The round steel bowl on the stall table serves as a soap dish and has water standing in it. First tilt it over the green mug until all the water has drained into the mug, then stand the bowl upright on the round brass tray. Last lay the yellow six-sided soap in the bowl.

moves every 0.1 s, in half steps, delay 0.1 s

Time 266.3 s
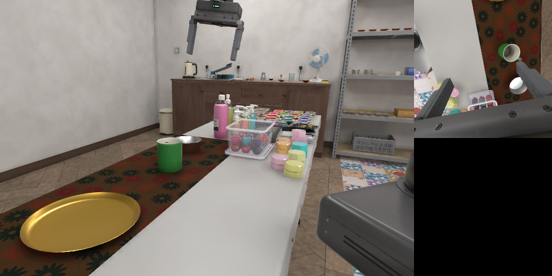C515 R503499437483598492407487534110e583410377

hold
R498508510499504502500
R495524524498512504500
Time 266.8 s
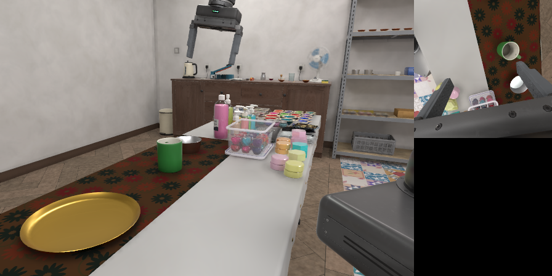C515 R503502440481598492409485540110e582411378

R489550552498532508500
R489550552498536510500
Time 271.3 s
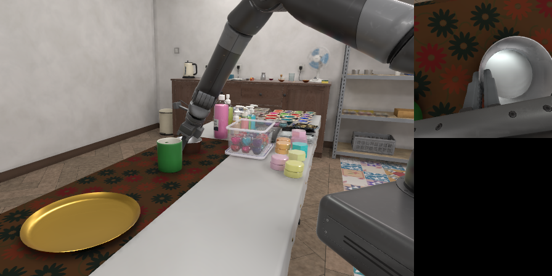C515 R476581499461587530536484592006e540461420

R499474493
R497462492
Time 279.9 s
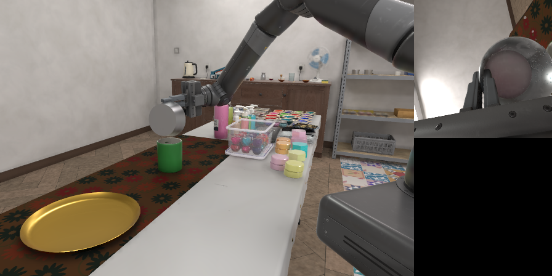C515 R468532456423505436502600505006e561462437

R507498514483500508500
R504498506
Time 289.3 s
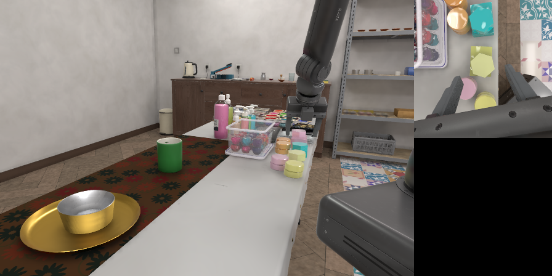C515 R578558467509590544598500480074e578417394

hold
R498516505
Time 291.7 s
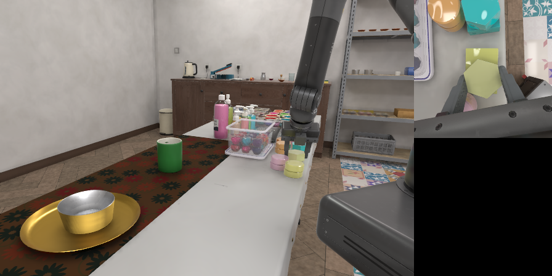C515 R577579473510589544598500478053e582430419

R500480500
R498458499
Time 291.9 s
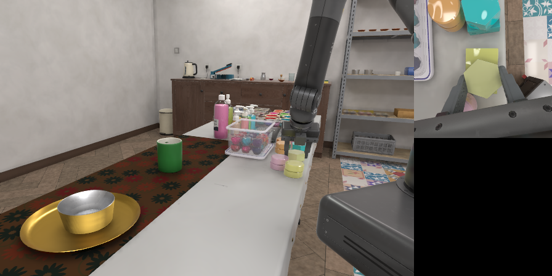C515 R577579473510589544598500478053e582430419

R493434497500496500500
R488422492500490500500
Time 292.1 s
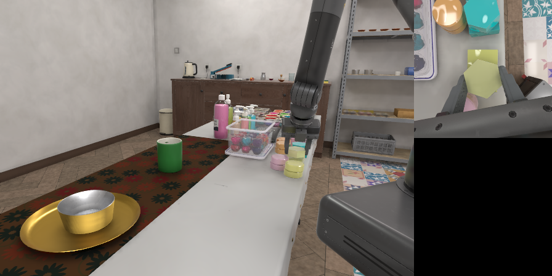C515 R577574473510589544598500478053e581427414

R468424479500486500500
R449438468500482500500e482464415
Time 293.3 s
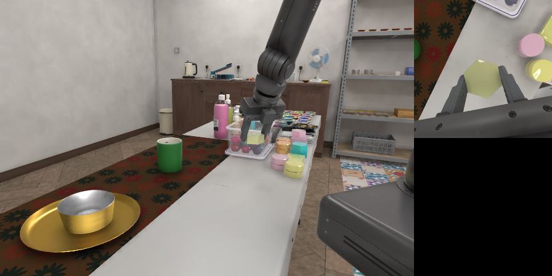C515 R532556443486589542594500533053e572415383

R407498440499464502500
R408498441500464500500e472506480
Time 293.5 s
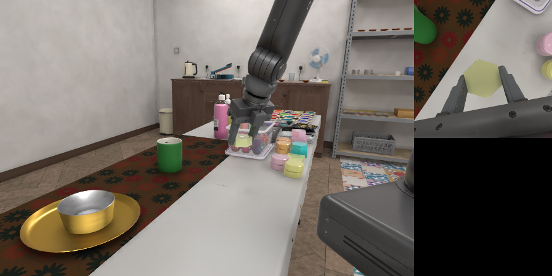C515 R522556436480590540589500545053e570416381

R409498439500464500500e470508480
R407500438500464500500e470510484
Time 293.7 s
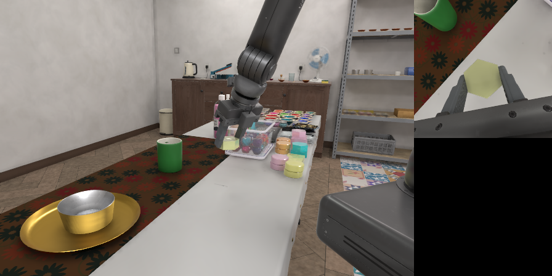C515 R512556430475590537582500557053e567416379

R409500439499464502500e472510489
R407498438499464502500
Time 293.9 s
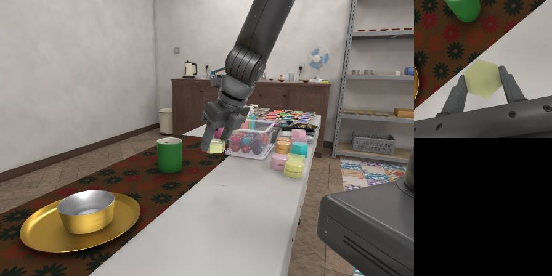C515 R500557421469589532571500570053e562418377

R409498439500466500500
R409498439500466500500
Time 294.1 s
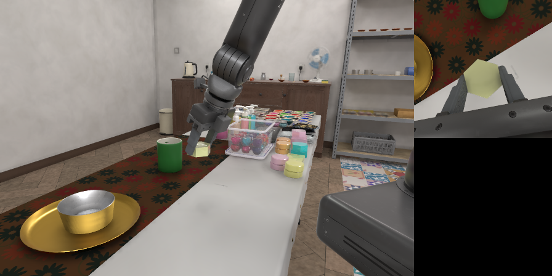C515 R492557416465589529564500577053e561419377

R409498439497466501500
R410498437497468501500
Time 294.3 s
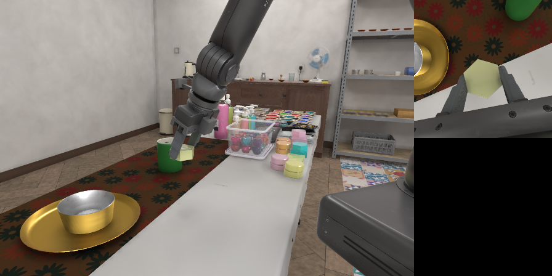C515 R482557409463589524554499584053e558421379

R412500438500470500500
R410500437500472500500
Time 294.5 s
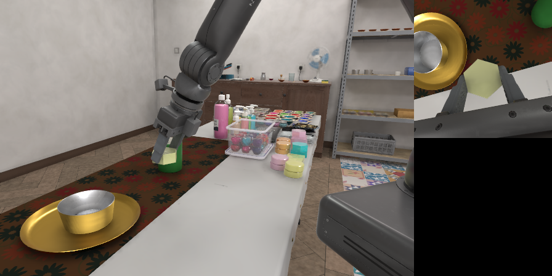C515 R473556402460590519543500590053e556423384

R409500439499472502500
R411504440499474502500
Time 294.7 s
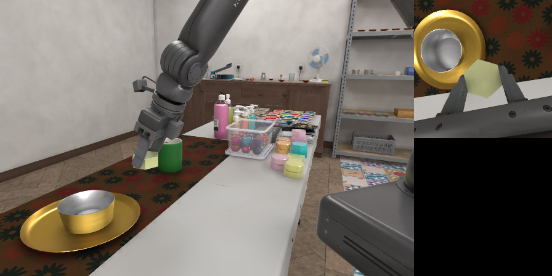C515 R463557395458590515533500594053e552427387

R418510445499478502500
R425518452500482500500
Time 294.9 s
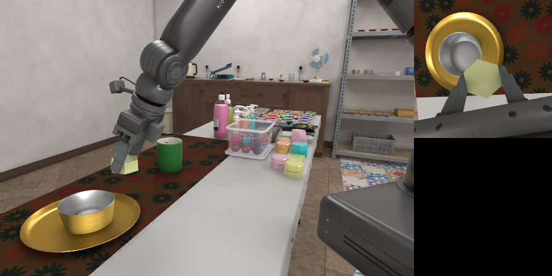C515 R451557386457590510521500598053e544434392

R444526468500488500500
R468532483
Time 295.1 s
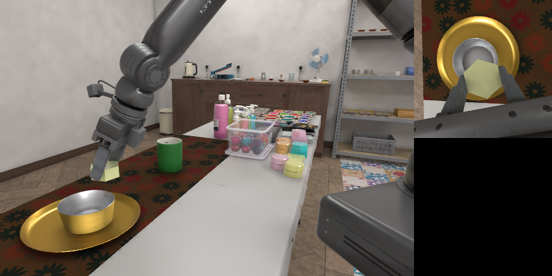C515 R443560382456590507515500599053e539439393

R486522496
R496508498
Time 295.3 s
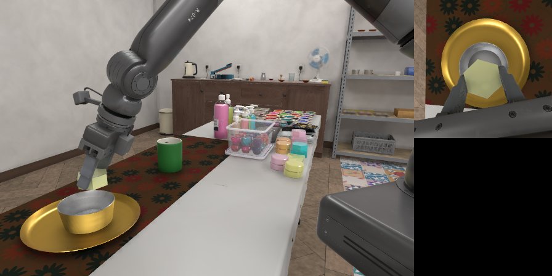C515 R441562380456590506514500599053e538441393

R500500500
hold
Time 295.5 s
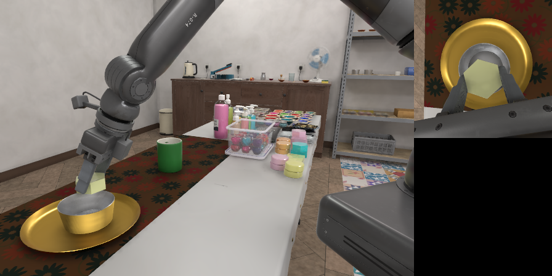C515 R440564380456590506514500599053e537441392

hold
hold
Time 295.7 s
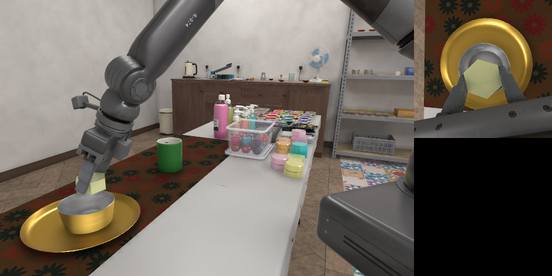C515 R440564380456590507515500599053e537441392

R496516500
R491534500
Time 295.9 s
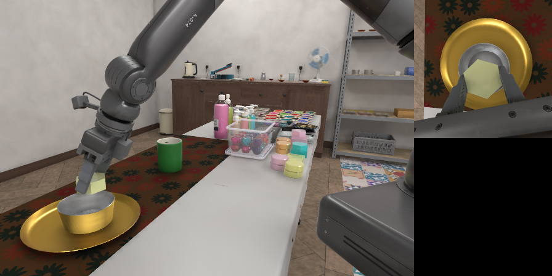C515 R440564380456590506515500599053e537441392

R488550501
R486554502
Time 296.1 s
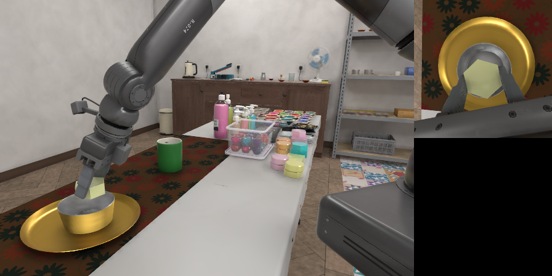C515 R439569381456590506515500599053e533445391

R488554503e464530477
R490546502e470524475
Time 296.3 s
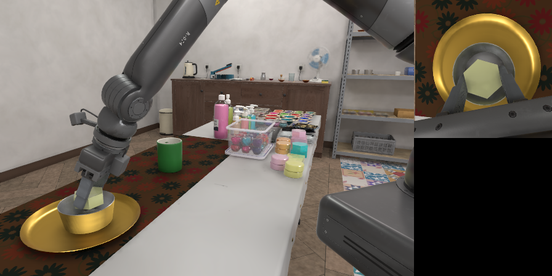C515 R438574381456590506515500599053e531447391

R493534501e477520483
R495524502e484516491
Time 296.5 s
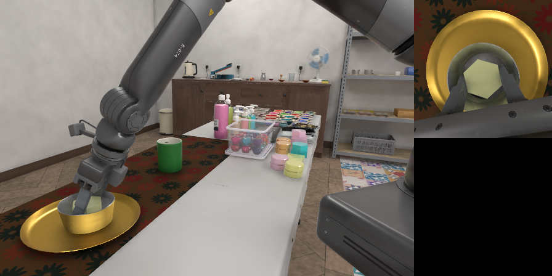C515 R437580381456590506514500599053e526451388

R496512500e492508494
Re497504501
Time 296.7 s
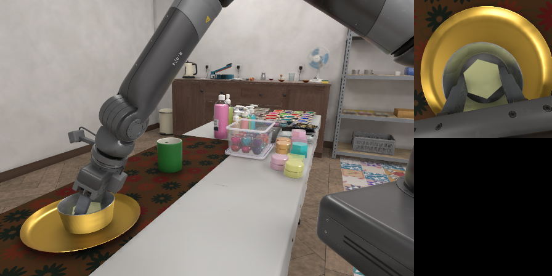C515 R436582381456589506515500599053e525452387

hold
hold
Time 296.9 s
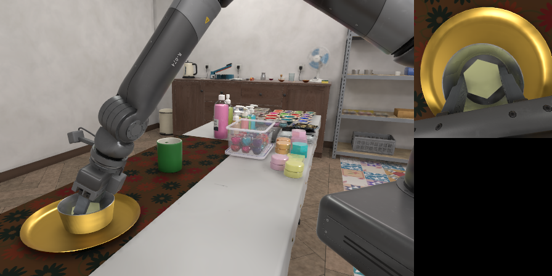C515 R436582381456589507514500599053e525452387

R500500500500500500500
hold
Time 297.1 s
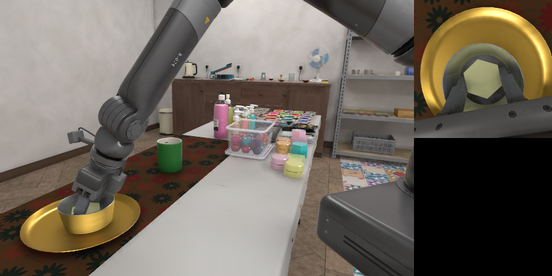C515 R436582381456589507514500599053e525452387

hold
hold
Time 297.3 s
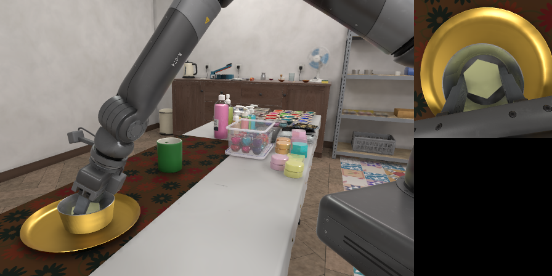C515 R436582381456589507514500599053e525452387

hold
hold
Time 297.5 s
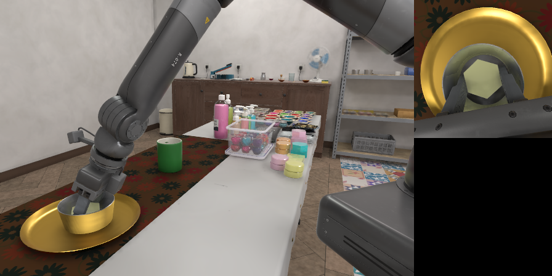C515 R436582381456589507514500599053e525452387

hold
hold
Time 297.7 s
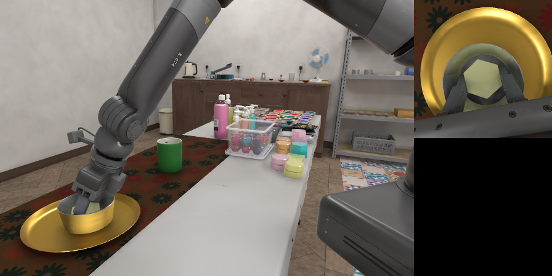C515 R436582381456589507514500599053e525452387

R500500500500500500510
R500500500500500500506
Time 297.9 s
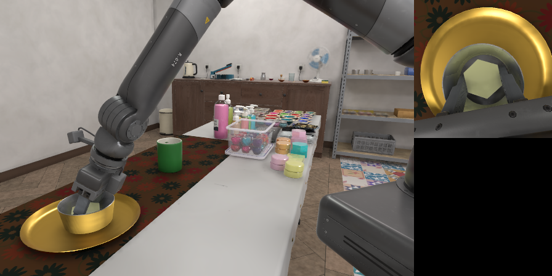C515 R436582381456589507514500599053e525452387

hold
hold
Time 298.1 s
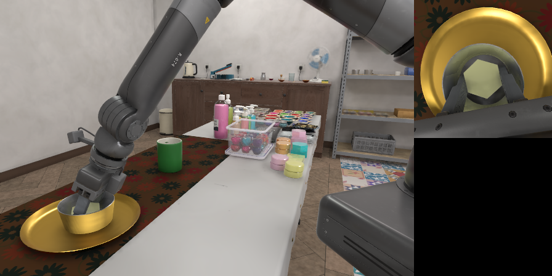C515 R436582381456589507514500599053e525452387

hold
hold
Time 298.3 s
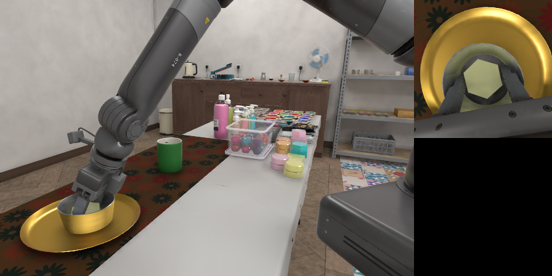C515 R436582381456589507514500599059e525452387

R500496500
R505482498
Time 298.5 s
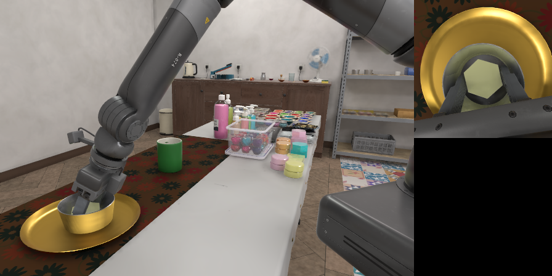C515 R436582381456589507514500599059e525452387

R512462499
R516436499
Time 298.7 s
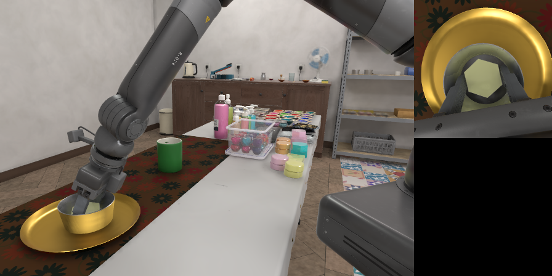C515 R436580381456589507514500599059e526451387

R521416497
R522404495
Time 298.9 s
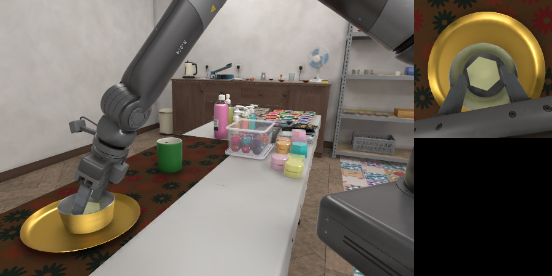C515 R438574381455589507515500599059e530447389

R521406497
R519422498498500499500
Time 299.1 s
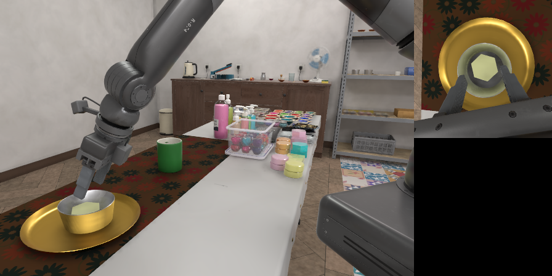C515 R440563380455589507515500599059e537441391

R514444498
R507470499
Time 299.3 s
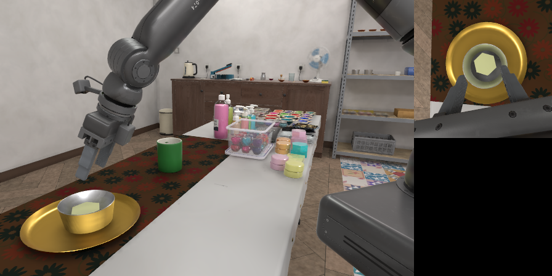C515 R443553380455589506515500599059e544435393

hold
hold
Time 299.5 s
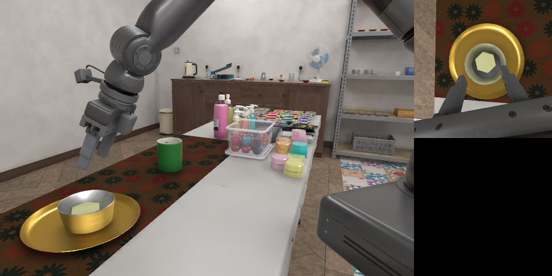C515 R443550380456589506515500599059e545434393

hold
hold
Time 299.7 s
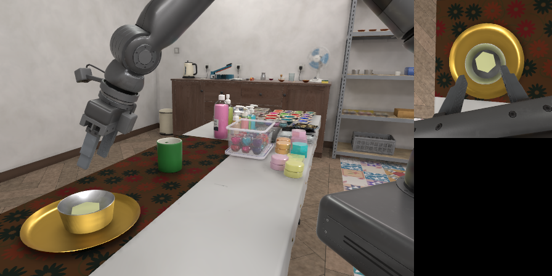C515 R443551380456589506515500599059e545434393

hold
hold
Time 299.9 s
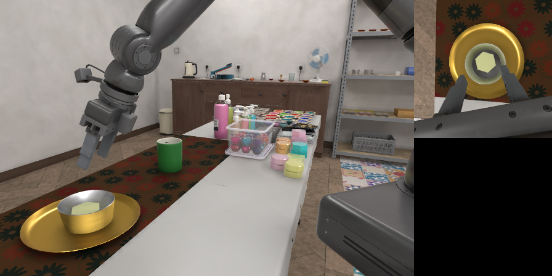C515 R443551380456589506515500599059e545434394

hold
hold
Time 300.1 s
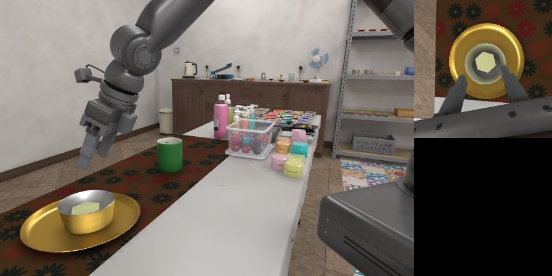C515 R443551380456589506515500599059e545434394

hold
hold
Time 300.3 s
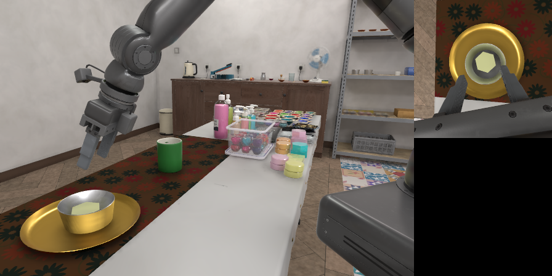C515 R443551380456589506515500599059e545435393

hold
hold
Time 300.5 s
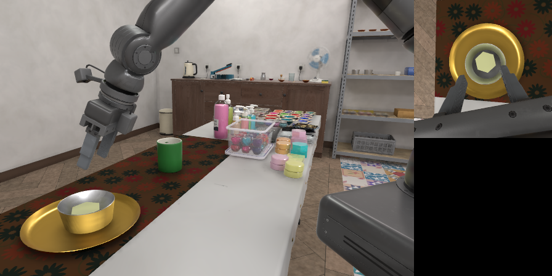C515 R443551380456589506515500599059e545435393

hold
hold
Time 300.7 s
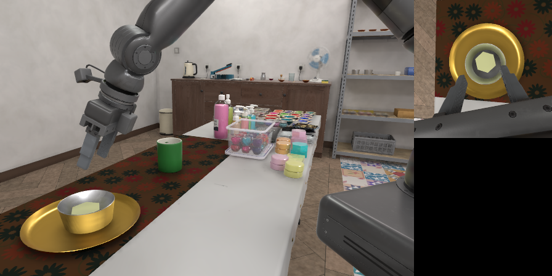C515 R443551380456589506515500599059e545435393

hold
hold
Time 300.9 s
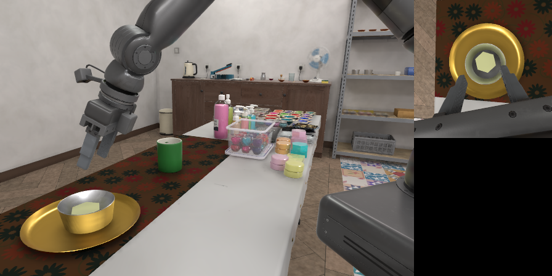C515 R443551380456589506515500599059e545435393

done
